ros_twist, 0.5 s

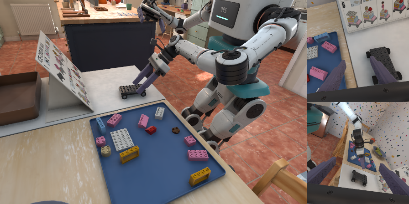R 426 -212 1033, 2 95 -31, 91 11 40, 128. L 553 101 829, 67 5 -74, 8 -100 1, 72. Camera 642 804 1233, -19 -80 -57, -98 20 5

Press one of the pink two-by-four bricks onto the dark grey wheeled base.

right_twist: {linear: {x: 0.000, y: 0.000, z: 0.000}, angular: {x: 0.00, y: 0.00, z: 0.00}}
right_gripper: {position: 0.128}
left_twist: {linear: {x: -0.067, y: 0.218, z: -0.011}, angular: {x: 0.01, y: -0.05, z: -0.16}}
left_gripper: {position: 0.043}
